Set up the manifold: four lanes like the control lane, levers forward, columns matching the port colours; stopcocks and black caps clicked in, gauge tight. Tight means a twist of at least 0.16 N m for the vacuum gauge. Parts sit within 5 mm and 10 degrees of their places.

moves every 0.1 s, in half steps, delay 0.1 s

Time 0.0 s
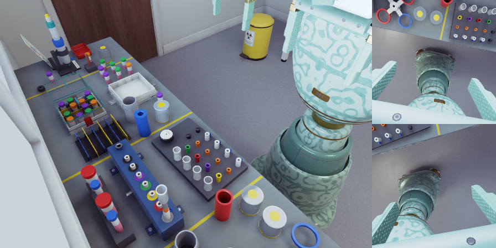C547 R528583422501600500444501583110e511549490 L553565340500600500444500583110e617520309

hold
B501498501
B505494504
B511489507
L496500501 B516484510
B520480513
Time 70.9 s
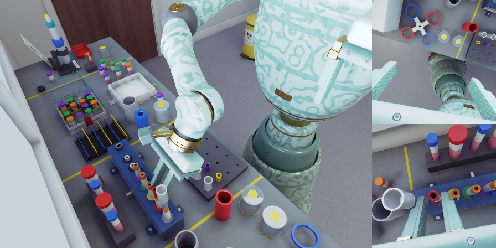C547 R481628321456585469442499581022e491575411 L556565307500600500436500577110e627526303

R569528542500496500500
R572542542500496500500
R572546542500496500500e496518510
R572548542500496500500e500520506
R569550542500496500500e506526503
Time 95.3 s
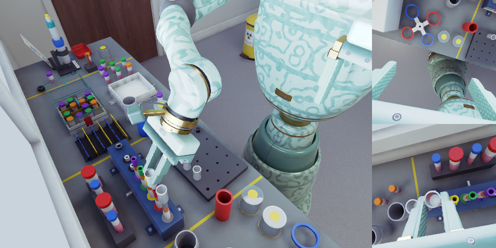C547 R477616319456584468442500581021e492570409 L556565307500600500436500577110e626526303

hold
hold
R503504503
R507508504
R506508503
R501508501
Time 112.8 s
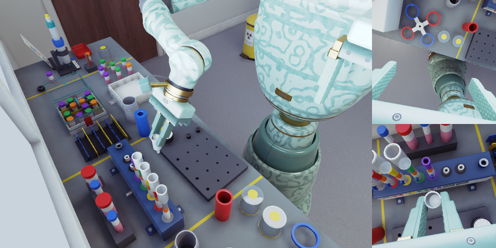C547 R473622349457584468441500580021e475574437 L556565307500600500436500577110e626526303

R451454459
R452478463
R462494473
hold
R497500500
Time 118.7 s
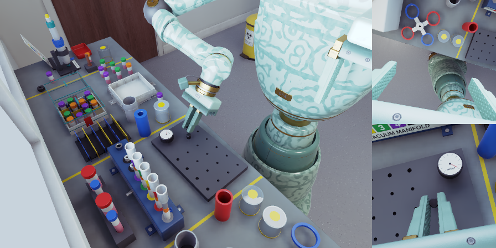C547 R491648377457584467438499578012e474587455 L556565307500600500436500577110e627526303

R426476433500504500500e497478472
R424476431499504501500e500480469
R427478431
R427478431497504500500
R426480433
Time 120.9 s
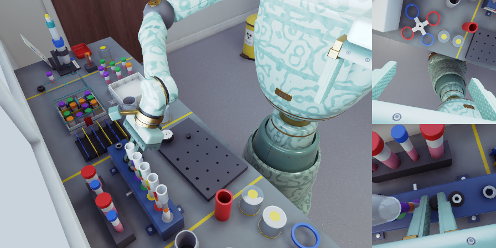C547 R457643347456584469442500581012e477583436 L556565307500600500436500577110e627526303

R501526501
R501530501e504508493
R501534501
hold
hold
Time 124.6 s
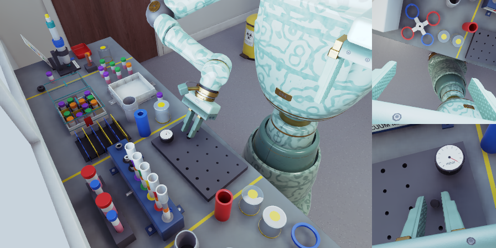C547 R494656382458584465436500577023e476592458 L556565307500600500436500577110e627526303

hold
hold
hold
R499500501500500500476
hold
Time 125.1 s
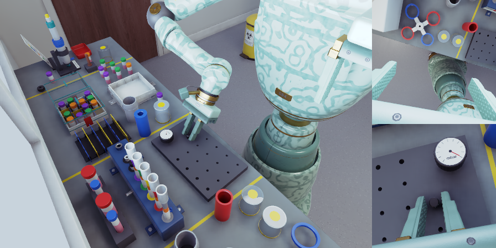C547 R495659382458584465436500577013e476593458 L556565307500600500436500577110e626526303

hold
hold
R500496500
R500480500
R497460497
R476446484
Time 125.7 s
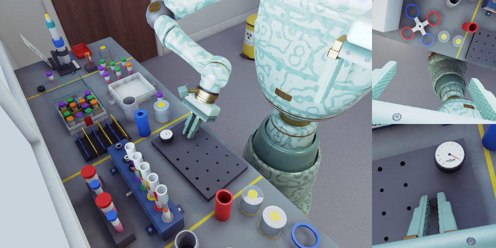C547 R494656382458584465436500577012e476592458 L556565307500600500436500577110e626526303

R449442468500502500500
R428456455500506500500
R416470448500506500500
R411476444500506500500e496474476
R411478444e497476472
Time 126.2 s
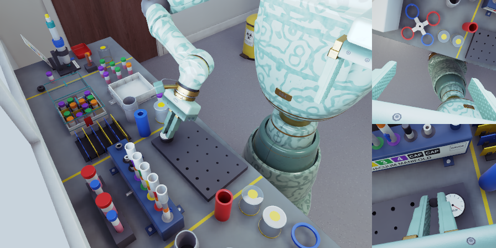C547 R475644369457585468440500580012e473583454 L556565307500600500436500577110e627526303

R410480443499504501500
R411484444499506501500
R421494451
R438502460
R466504477
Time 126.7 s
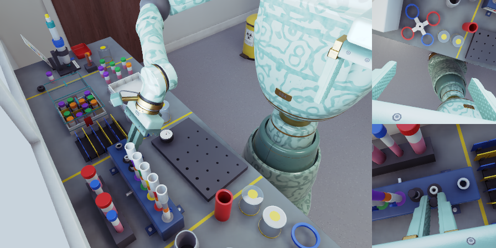C547 R453641355456585469442500582012e474581445 L556565307500600500436500577110e626526303

R490502493
hold
hold
R501506501
R500512500
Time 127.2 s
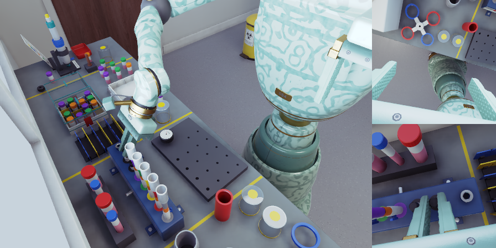C547 R452641354456584469442500582012e475581444 L556565307500600500436500577110e626526303

R500516500
R501520501
R501526501
R501530501
R501532501
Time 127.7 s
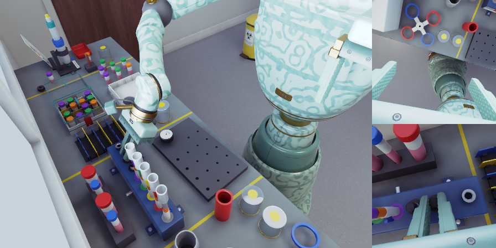C547 R451645354454583467442500582013e475584444 L557565307500600500436500577110e626526303

R501532501
hold
hold
R501514501500500497500
R501502501500500500500e499492501
R501500501
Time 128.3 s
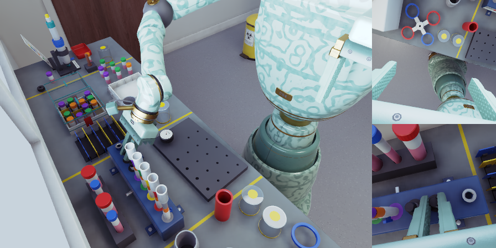C547 R451645354454583467442501582012e475584444 L556565307500600500436500577110e627526302

R501498501
hold
hold
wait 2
R501498501500500500511
hold
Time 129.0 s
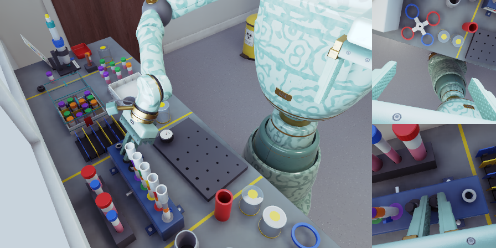C547 R451645354454583467442500582023e475583444 L556565307500600500436500577110e627525303

hold
hold
R510488507
R524466519
R534462529503500494500
R538476533510498487500
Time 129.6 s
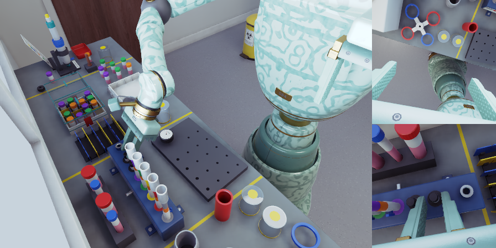C547 R455641357455583468442500582023e474581447 L556565307500600500436500577110e627525303

R534492534516498482500
R532500533520498475500
R534504534521496473500
R536504537523496472500
R535504536523496472500
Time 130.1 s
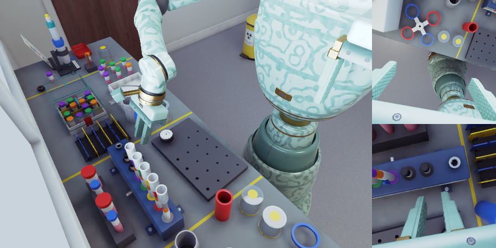C547 R464640366473594481440499580023e473577449 L556565307500600500436500577110e627526302

R531504531523496472500
R528504529521496473500
R528502529520496475500
R534506534514498480500
R541512539
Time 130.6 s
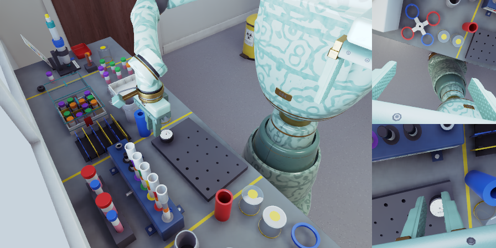C547 R473641374498600499436500577023e473575448 L556565307500600500436500577110e627525303

R535512533501476499500
R517506517501434499500
R504500504501404499500
R499498499500396500500
R500500500500418500500
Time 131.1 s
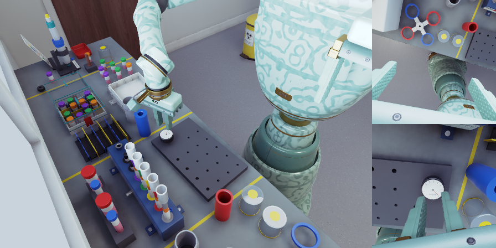C547 R478643380500600500406500535023e472579452 L556565307500600500436500577110e627526302

R500500500500462500500
hold
hold
R501498501500500500500
R501498501
hold
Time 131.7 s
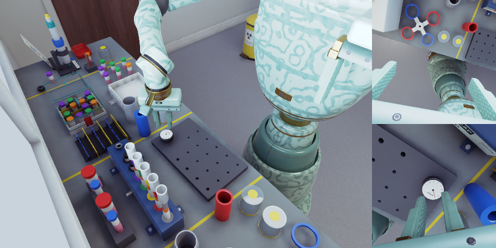C547 R478643380500600500400500508023e473579452 L556565307500600500436500577110e627526302

R500500500500500500532
hold
hold
hold
R501514501
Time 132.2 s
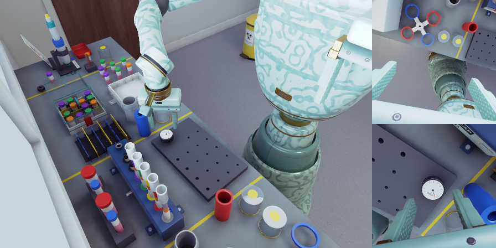C547 R478643380500600500400500508055e473579452 L556565307500600500436500577110e627526303

R504540501
R504556501
R503558500
R501542501
R501518501
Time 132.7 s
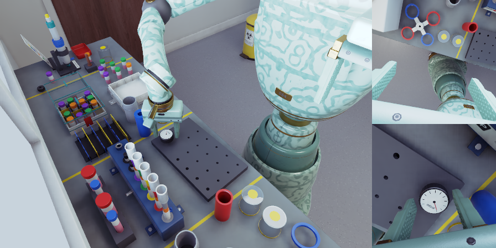C547 R479656380501600500400500508055e474587452 L556565307500600500436500577110e627526302

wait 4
R500498500
hold
R500498500
hold
hold
R500498500500500500482
hold
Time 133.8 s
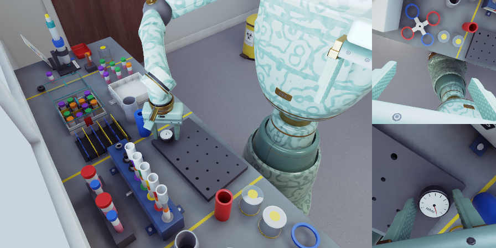C547 R478656380500600500400500508055e474587452 L556565307500600500436500577110e627526302

hold
hold
R501488501500500500492
R501470501
R484454496
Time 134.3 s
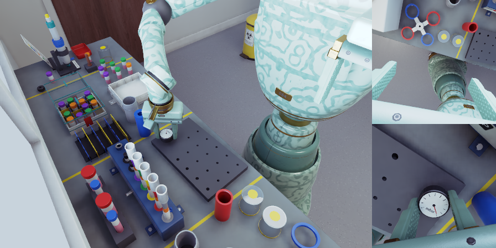C547 R478653380500600500400500508043e474585452 L556565307500600500436500577110e627526303

R456442484500502500500
R431440475500506500500
R418444471500508500500
R413450468500508500500
R411454467500508503500
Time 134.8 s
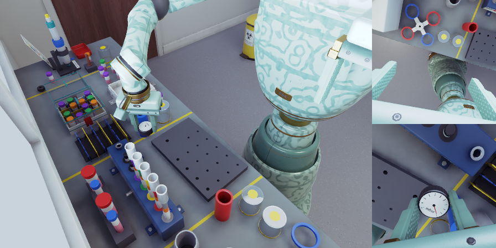C547 R460638373502600500401502513043e474577445 L556565307500600500436500577110e627526302

R414466464500506503500
R427484463
R451498473
R479502487
R494500497
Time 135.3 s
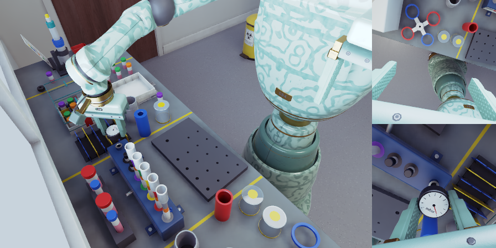C547 R445634366501600500401501516043e478575430 L556565307500600500436500577110e627525303

hold
hold
R504522501
R506542503
R504536501
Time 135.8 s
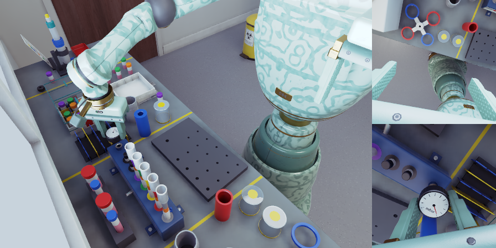C547 R445639366501600500401501516043e479577430 L556565307500600500436500577110e627526302

R500518500
R501508501
hold
R501500501500500500500
hold
R501500501500502500500
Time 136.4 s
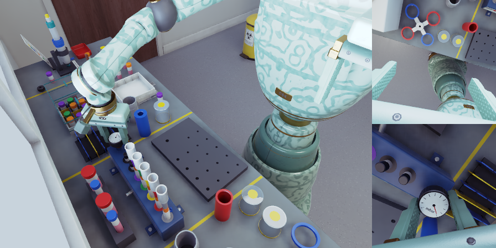C547 R445642366501600500401501516043e480579429 L556565307500600500436500577110e627526302

R501500501500508500500
R500500503500522500500
R500500503500552500500
R500500503500580500500
R500500503500594500500
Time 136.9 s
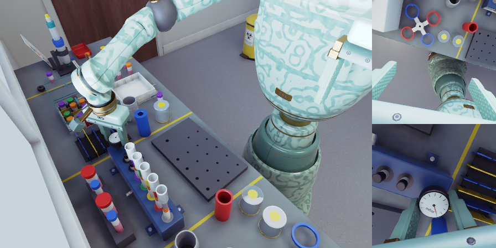C547 R445642366501600500410501543043e480579429 L556565307500600500436500577110e627526302

R500500503500596500500e497488500
R500500503500596500500
R500500503500598500500
R500500503500598500500
R500502503500596500500
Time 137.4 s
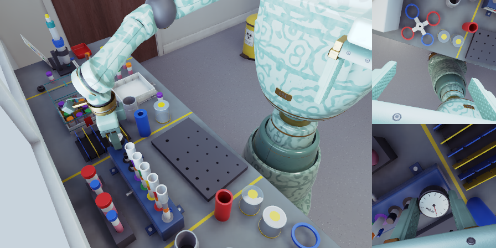C547 R445641365501600500488501599043e479576429 L556565307500600500436500577110e627526302

R500502503501596501500
R500502503501596501500
R500502503500596500500e497488500
R500502503501596499500
R500502503503596500500
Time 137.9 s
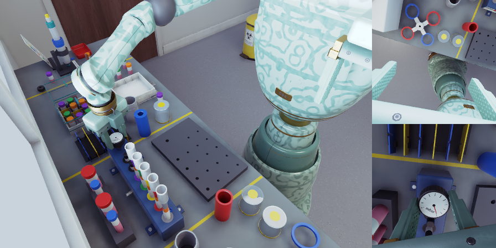C547 R445641365501600499564500577043e479574429 L556565307500600500436500577110e626526302

R500502503503590500500
R501502504503556500500
hold
R501502504501502499500
hold
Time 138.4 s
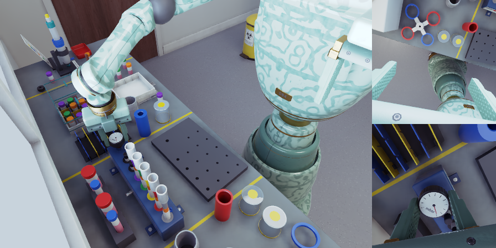C547 R445641365501600499594500535043e479573429 L556565307500600500436500577110e627526303

R501502504501498499510
R500502503501490499500
R501500501500476500500
R503498500500444500500
R500498500500412500500
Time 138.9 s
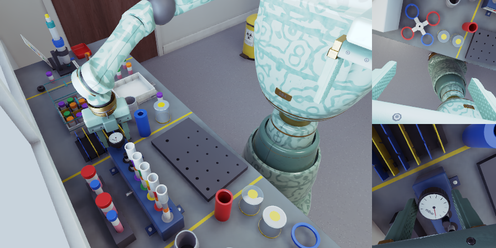C547 R445642366501600500588499547053e479573429 L556565307500600500436500577110e626526303

R500498500500398500500
R500498500500394500500e500502500
R501500501500394500500
R501498501499394499500
R500498500499394499500
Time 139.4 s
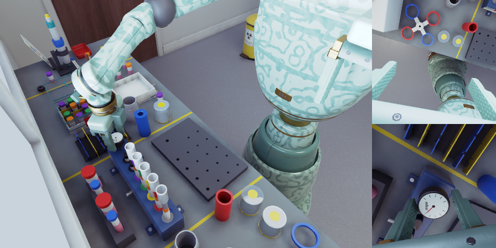C547 R445642366501600500500500600053e479576429 L556565307500600500436500577110e626526303

R499498501500396500500
R500500500500396500500
R501500501500394500500
R500498500500394500500e503502500
R500498500500394500500
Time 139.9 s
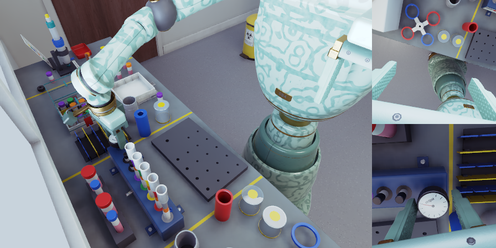C547 R445642366501600500422501562053e479578429 L556565307500600500436500577110e626526303

R501498499500394500500
R501500501500396500500
R501500501500396500500
R500498500500394500500
R500498500500394500500e500500500
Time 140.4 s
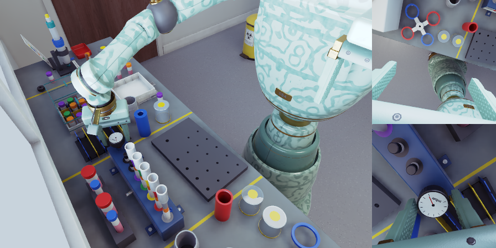C547 R445642366501600500409501459053e480580429 L556565307500600500436500577110e626526303

R500498500500394500500
R500498500499396499500
R501500501499396499500
R501500501499394501500
R500498500499394501500
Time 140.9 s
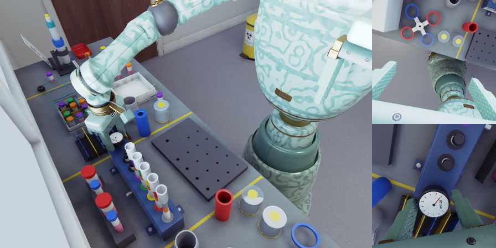C547 R445642366501600500476500403053e480581429 L556565307500600500436500577110e626526303

R500498500500396500500
R501500501500394500500e501500499
R500498500500394500500
R500498500500396500500
R501500501500394500500
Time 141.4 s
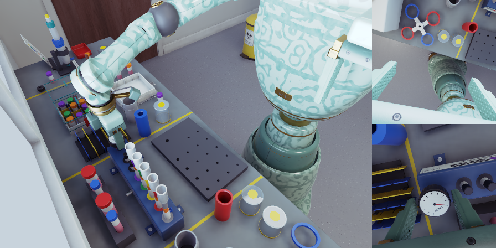C547 R445642366501600500569499428053e481582429 L556565307500600500436500577110e627525303

R500498500499402501500
R499498501500440500500
R501500501500480500500
hold
R501500501500500500500
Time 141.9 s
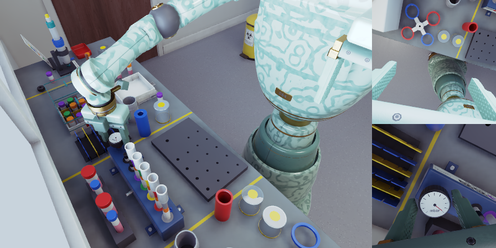C547 R445642366501600500597499477053e481584429 L556565307500600500436500577110e627526303

R499498501
hold
hold
R501498501500510500485
R501498501500524500500
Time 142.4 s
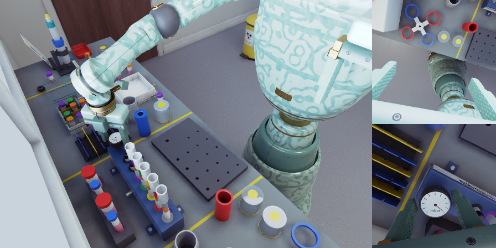C547 R445642366501600500597499476053e481584429 L556565307500600500436500577110e627526303

R500500500500556500500
R499500501500590500500e496492501
R499500501500606500500
R499500501501608501493
R499500501501606501504
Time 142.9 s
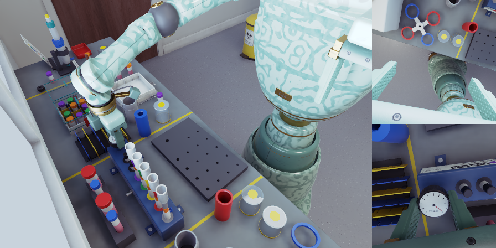C547 R445642365501600500550499413042e481582429 L556565307500600500436500577110e626526303

R499500501501608501500
R499500501501608501500
R499500501501606501500e499490501
R499500501501608501500
R499500501501608501500
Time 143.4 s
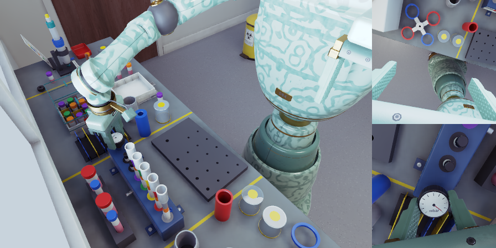C547 R445642366501600499453500412042e480581429 L556565307500600500436500577110e626526303

R499500501501608501500
R500500500500606500500
R500500500500606500500
R500500500500608500500e499488499
R500500500500608500500
